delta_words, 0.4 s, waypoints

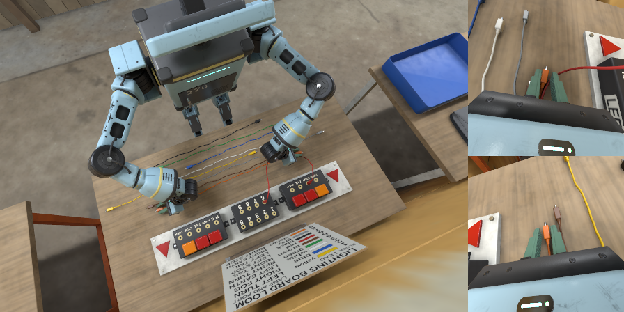R -329 1010 97, -71 64 -29, -38 0 93, 20. L 307 1008 361, 74 64 21, 29 -1 -96, 20. Base. Camera 1885, 0 95 32, 100 0 0

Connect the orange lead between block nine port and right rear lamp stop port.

R right 1 down 2 tipaway 0 close 18 L down 4 away 1 tipleft 1 close 20
